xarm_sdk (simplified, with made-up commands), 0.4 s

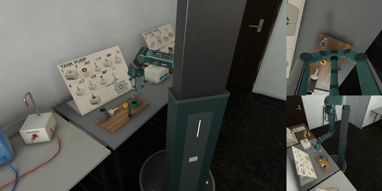R 244 213 108, 0 0 -100, -85 -53 0, 22, tips 0 -20 152, 16 9 152, -17 10 152. Base. Camera -737 350 692, 83 -15 -54, -20 -98 -3
arm.set_servo_cartesian([243.8, 213.2, 107.5, 179.9, 0.1, -57.8])
arm.set_gripper_position(127)
arm.move_thumb(0.0, -19.8, 152.4)
arm.move_index(16.5, 9.5, 152.0)
arm.move_middle(-16.6, 9.6, 152.2)
base.move(0.0, 0.0, 0.0)

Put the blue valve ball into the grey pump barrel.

arm.set_servo_cartesian([155.6, 240.5, 88.2, 179.6, 0.0, -46.7])
arm.set_gripper_position(139)
arm.move_thumb(0.0, -20.3, 152.7)
arm.move_index(17.3, 10.0, 152.4)
arm.move_middle(-18.1, 10.3, 152.7)
base.move(-0.1, 0.0, 0.0)
